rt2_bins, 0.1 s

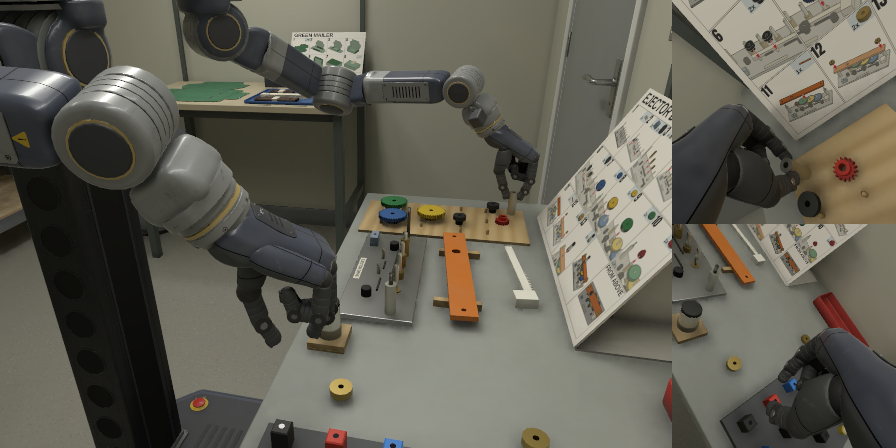R 407 -351 139, 0 0 -100, 87 50 0, 12, tips 15 28 124, 15 67 126, 6 43 74, -10 41 66, -21 39 59. L 661 284 52, 1 0 -100, -100 0 -1, 2, tips 15 -34 124, 16 -59 126, 7 -44 67, -10 -40 59, -21 -40 54. Base. Camera 545 -718 426, -22 88 -42, 97 24 -2

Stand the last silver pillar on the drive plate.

0 128 128 128 128 128 128 221 128 128 128 128 128 128 128 128 128 128 128 128 128 128 128 125 126 137 128 128 128 255 128 128 128 128 128 128 128 128 128 128 128 128 128 128 128 128 128 128
